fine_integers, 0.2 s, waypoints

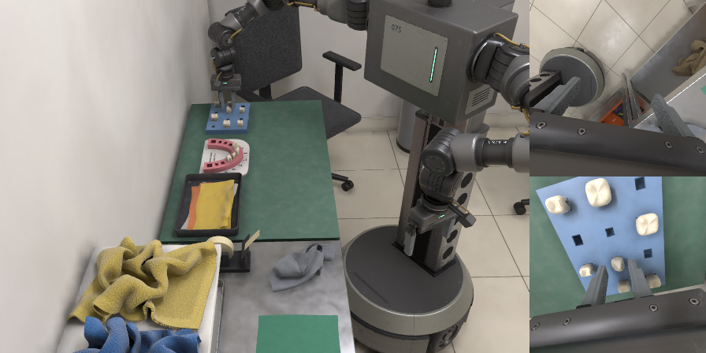R 342 -683 60, 0 -1 -100, 79 -61 0, 31. L 379 328 148, 0 -1 -100, 99 -14 0, 108. Base. Camera 1190 850 1096, -42 -65 -63, -82 58 -5
34154,-68330,5999,28159,13807,-14,3145,37919,32810,14848,23731,20554,-113,10772,0,0,0

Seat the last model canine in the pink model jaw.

34138,-68334,5102,28145,13809,-3,3145,37905,32828,14844,23729,20555,-114,10772,1,0,5
